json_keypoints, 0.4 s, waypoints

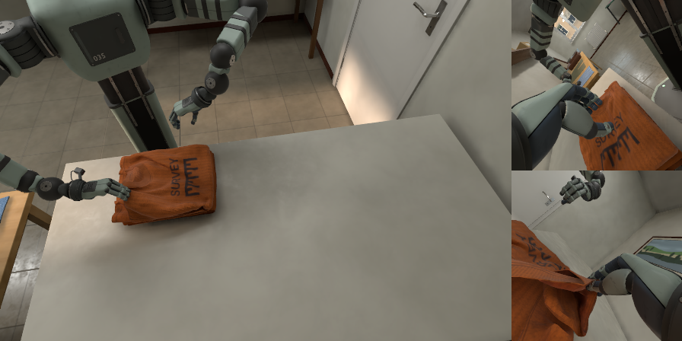R 442 -167 925, 32 57 -75, 39 65 66, 0, tips 12 36 105, 18 43 106, 3 40 105, -10 38 102. L 355 103 1011, -7 -15 -99, 39 90 -17, 35, tips 13 -15 104, 18 -63 105, 3 -63 105, -10 -63 102. Base. Camera 1021 -36 1701, -46 28 -84, 54 84 -2
{"right": {"points": [403.6, -235.8, 1015.5, 438.0, -173.5, 918.4, 445.8, -160.6, 931.5], "thumb": [11.6, 35.8, 105.2], "index": [18.4, 42.6, 105.7], "middle": [2.7, 40.2, 105.5], "ring": [-10.1, 38.3, 102.3]}, "left": {"points": [363.5, 121.3, 1129.7, 365.4, 127.8, 1006.7, 343.7, 77.8, 1016.2], "thumb": [12.5, -15.4, 104.4], "index": [17.9, -63.2, 105.2], "middle": [3.1, -63.5, 105.2], "ring": [-10.5, -63.5, 102.4]}, "base": [0.0, 0.0, 0.000]}

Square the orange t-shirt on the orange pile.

{"right": {"points": [352.2, -155.9, 1076.8, 388.8, -106.1, 973.5, 399.1, -93.5, 985.1], "thumb": [18.8, 77.7, 77.3], "index": [14.9, 16.8, 91.0], "middle": [4.8, 27.6, 97.1]}, "left": {"points": [363.3, 121.4, 1129.7, 365.2, 127.9, 1006.7, 343.5, 78.1, 1016.1], "thumb": [12.7, -15.9, 104.4], "index": [17.8, -62.4, 105.1], "middle": [3.2, -62.8, 105.1], "ring": [-10.4, -63.2, 102.4]}, "base": [0.1, 0.2, 0.000]}
